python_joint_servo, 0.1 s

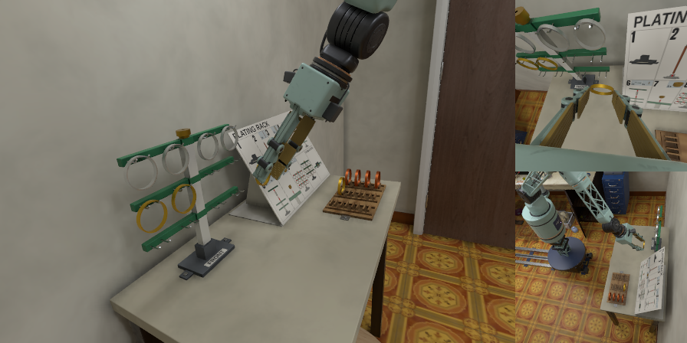R joints 22 49 102 -97 -23 86, 940 -225 190, 52 21 -82, -1 -97 -26, 59. Torso joints 157. Camera 622 303 404, 53 -78 -33, -84 -53 -10
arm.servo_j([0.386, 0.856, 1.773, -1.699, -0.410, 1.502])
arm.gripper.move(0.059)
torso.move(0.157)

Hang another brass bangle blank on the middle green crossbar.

arm.servo_j([0.335, 0.858, 1.748, -1.700, -0.442, 1.575])
arm.gripper.move(0.049)
